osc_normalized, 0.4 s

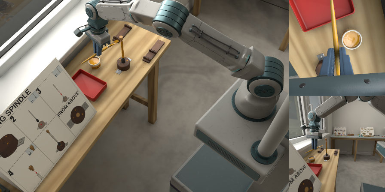R 692 210 131, 2 13 -99, 100 -10 0, 9. Base. Camera -137 807 1276, 38 -41 -83, -74 -68 -1

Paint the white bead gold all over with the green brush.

[0.211, -0.190, 0.320, -0.010, -0.005, -0.421, 1.00, 0.000, 0.000, 0.000]
